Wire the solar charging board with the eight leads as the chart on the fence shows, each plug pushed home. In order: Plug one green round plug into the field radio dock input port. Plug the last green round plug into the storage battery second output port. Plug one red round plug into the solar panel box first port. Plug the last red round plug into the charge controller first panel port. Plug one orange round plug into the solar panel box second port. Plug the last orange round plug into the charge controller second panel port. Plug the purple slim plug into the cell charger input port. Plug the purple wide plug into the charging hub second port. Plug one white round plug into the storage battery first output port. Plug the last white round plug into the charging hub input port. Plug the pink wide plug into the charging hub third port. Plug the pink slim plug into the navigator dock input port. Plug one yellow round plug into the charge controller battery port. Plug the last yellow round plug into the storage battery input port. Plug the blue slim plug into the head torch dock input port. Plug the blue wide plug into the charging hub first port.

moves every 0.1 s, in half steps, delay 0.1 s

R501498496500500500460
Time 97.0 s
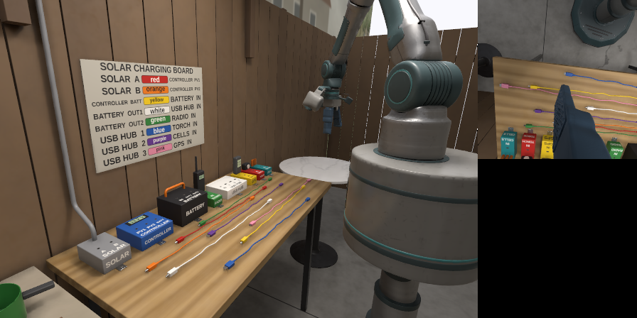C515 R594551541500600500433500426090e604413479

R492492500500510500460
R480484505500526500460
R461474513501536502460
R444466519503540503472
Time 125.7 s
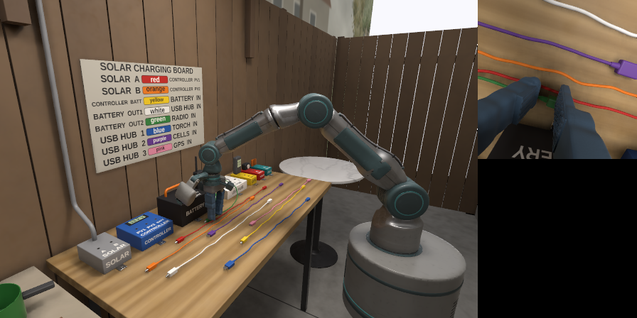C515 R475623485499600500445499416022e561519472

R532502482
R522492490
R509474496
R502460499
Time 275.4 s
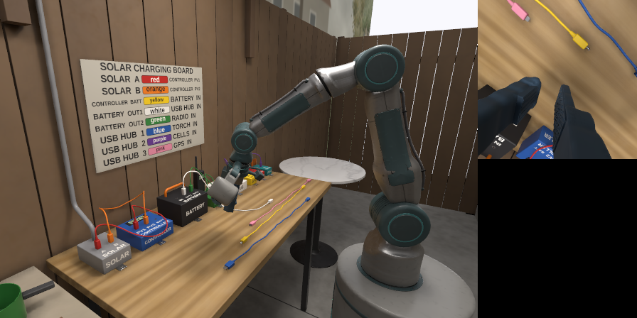C515 R490599456480597516473511404022e584490429

R502498501478610519500
R502496501478612519500
R502498499478612519500
R504496499478612519500
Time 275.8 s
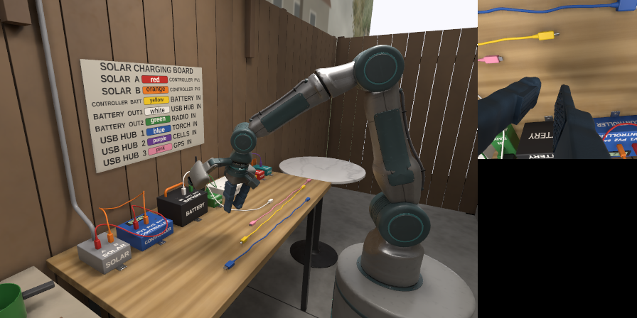C515 R490599456480597516413490452022e584490429

R502498499478610519500
R502498501476612518500
R502498501481596515500
R502496501489554509500
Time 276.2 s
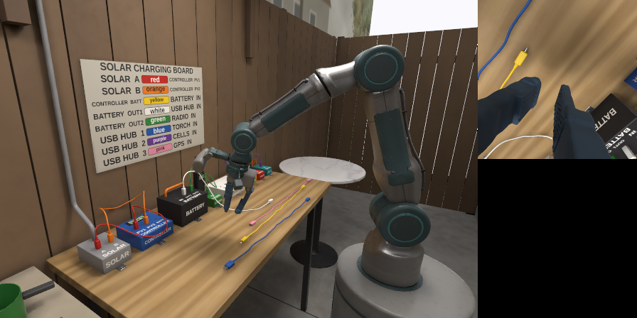C515 R490599456480597516408476530022e584490429

hold
hold
R502498501500500500500
hold
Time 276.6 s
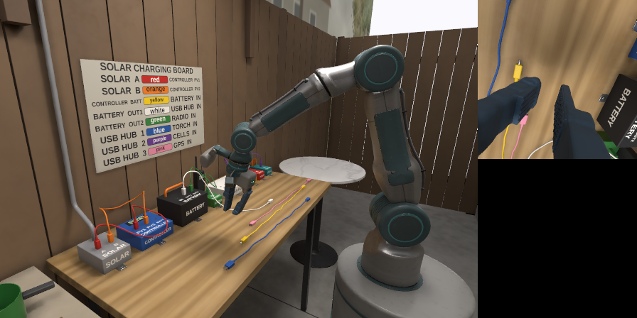C515 R490599456480597515419475553022e584490429

hold
B500498500
B501492500
B503482500
B506470500
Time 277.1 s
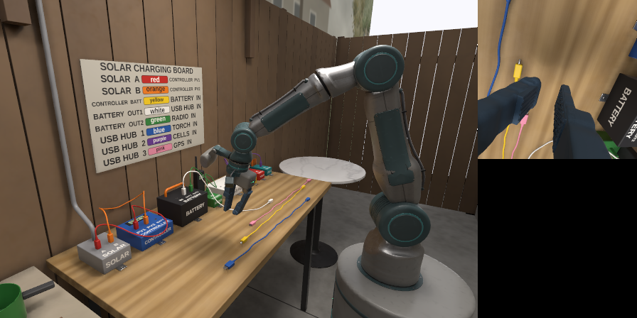C515 R490599457480597516419475553022e585490430

B507460500
B509450500
R504498499 B510443500
B511437500
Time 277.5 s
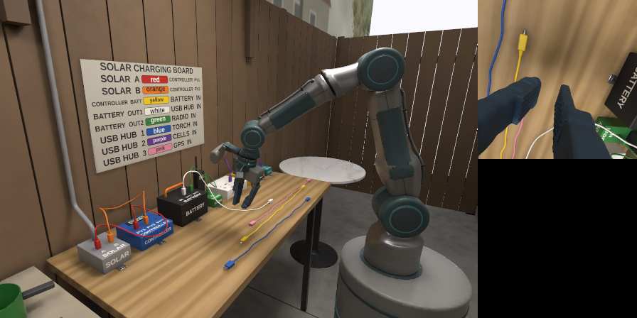C515 R499599470480597516419475553022e593490443

B511433500
B512430500
B512429500
B512431499
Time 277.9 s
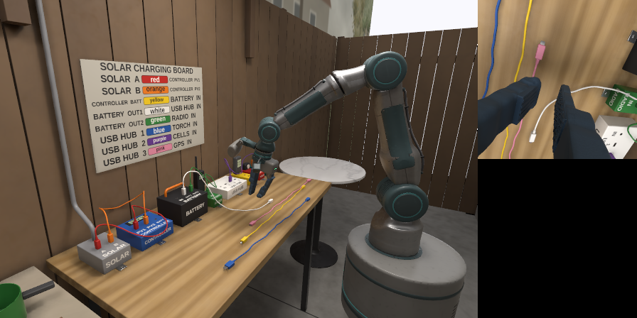C515 R512599490480597515419475553022e608490466

B511435499
B510441500
B509448500
B508456500
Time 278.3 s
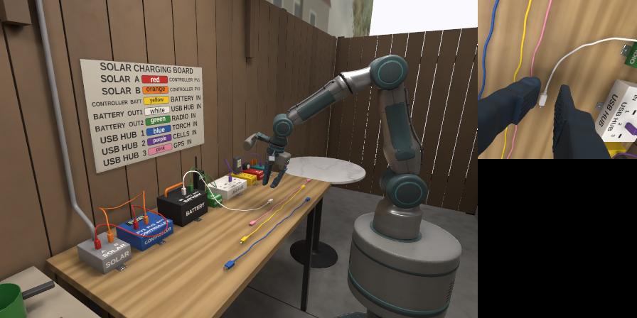C515 R528599517480597515419475553022e622490489

B506466500
B504477500
B502488500
hold
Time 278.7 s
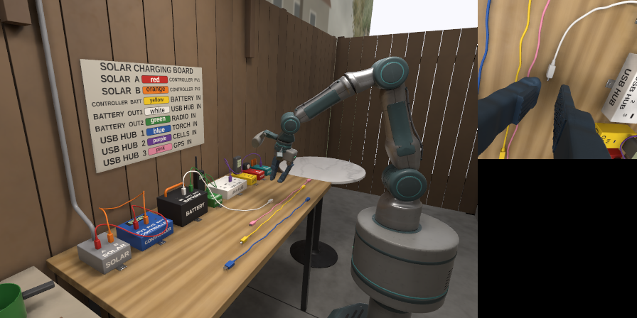C515 R536599529480597515419475553022e630490502

hold
hold
hold
hold
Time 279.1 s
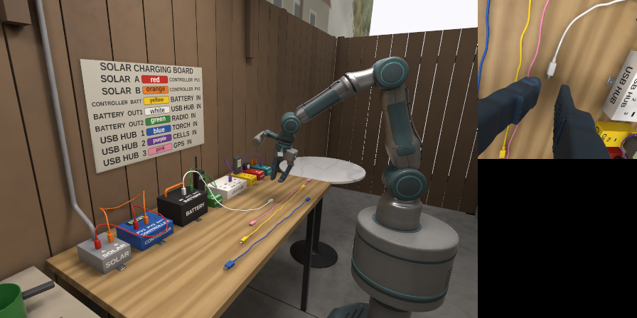C515 R537599530480597515419475553022e631490503

R491534502500502500500
R480570503502504499500
R472592504502506499500
R474584503502506501500
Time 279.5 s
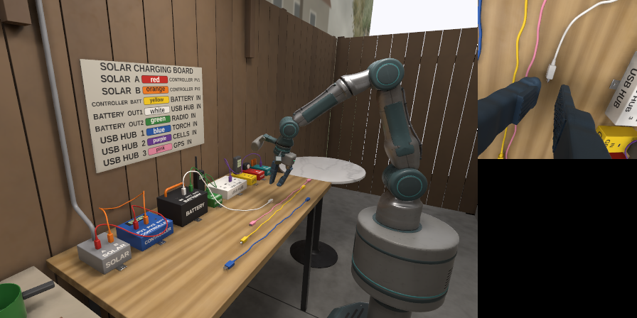C515 R535607530481597516419475554022e625492504

R484570499
R493554496
R499536496
R502524499
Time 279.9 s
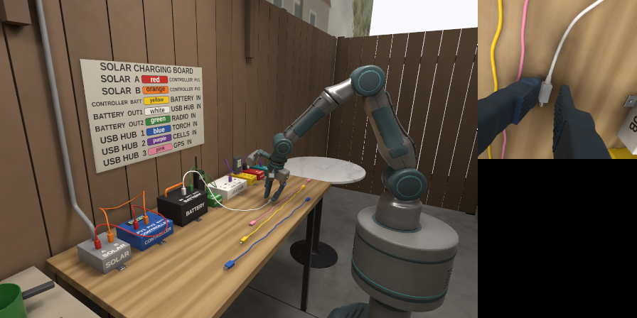C515 R530622530482597517421475556022e613497505

R502514499500500500500
R502508501
R502504501
R502504501
